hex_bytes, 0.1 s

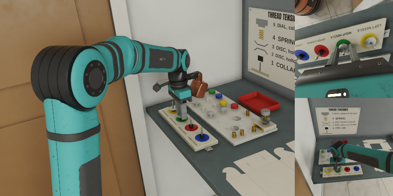R 59 566 993, 0 100 0, -34 0 94, 31. Camera 600, -6 43 90, 99 14 0

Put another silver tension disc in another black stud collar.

800800800800800800C57
